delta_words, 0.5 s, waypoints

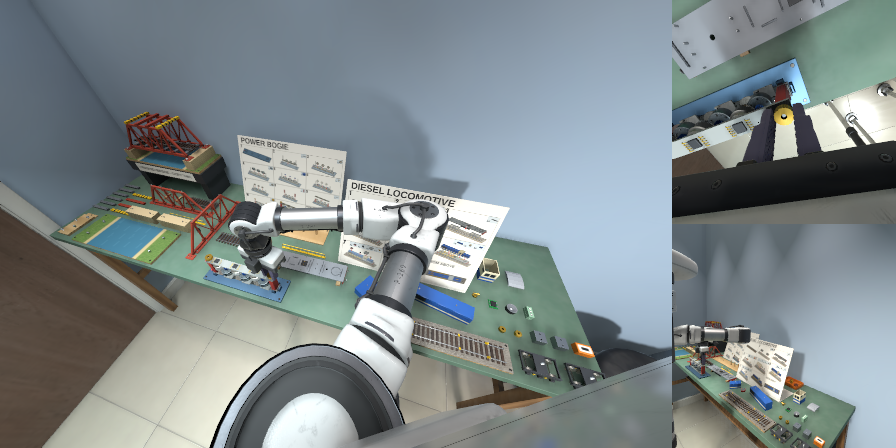R -192 576 338, 0 100 0, 90 -1 -44, 21. Base. Camera 674, 0 73 68, 100 0 0

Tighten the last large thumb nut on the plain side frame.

R down 1 cw 38 open 15 B500500500
